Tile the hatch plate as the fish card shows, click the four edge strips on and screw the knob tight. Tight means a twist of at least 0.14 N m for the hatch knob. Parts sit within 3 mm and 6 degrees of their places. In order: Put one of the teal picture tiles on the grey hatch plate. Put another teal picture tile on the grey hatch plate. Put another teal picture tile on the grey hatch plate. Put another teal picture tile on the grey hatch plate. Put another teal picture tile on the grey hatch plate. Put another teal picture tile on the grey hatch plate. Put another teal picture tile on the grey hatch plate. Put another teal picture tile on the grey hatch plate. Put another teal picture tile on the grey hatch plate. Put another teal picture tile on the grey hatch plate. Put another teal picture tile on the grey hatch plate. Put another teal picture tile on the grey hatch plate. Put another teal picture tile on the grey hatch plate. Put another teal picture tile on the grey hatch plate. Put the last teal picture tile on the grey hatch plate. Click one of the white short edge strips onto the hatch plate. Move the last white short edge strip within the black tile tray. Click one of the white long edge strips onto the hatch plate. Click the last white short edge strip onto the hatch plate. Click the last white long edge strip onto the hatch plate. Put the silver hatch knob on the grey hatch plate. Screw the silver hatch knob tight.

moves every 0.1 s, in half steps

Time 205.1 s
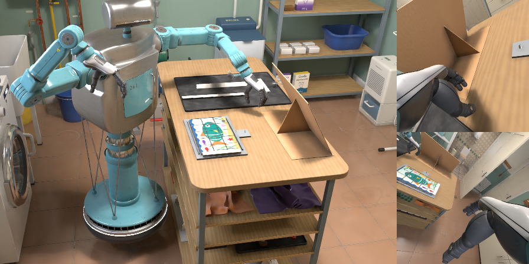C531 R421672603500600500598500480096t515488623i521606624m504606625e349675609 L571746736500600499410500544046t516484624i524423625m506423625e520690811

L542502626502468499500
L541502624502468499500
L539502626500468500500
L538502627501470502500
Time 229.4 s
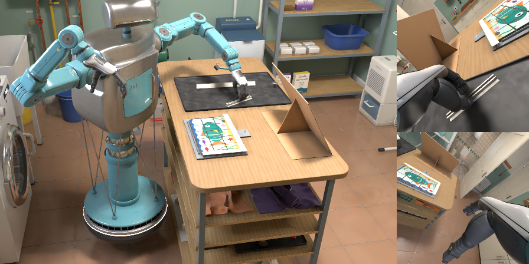C531 R422672603500600500598500480096t515488623i521606624m504606625e349675609 L555754762502600496440504580014t515468625i524439626m507439625e498683836

L498520501t500499500i500501500m500501500
L499514498t500497500i500503500m500504500
L500508500t500497500i500503500m499503500
Lt500499500
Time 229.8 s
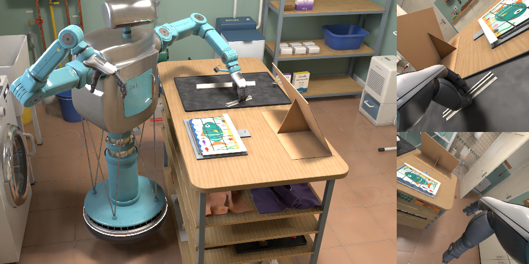C531 R422672603500600500598500480096t515488623i521606624m504606625e349675609 L555757762502600496440505580011t516466624i524440626m506440625e498683836

Lt500499500i500502500m500501500
L500500500499500498500t500495499i499503499m500503499
L500498500498500497500t500491497i499505498m500505498
L497498502491500492500t501490497i499505498
L496498505483500488500m500504498
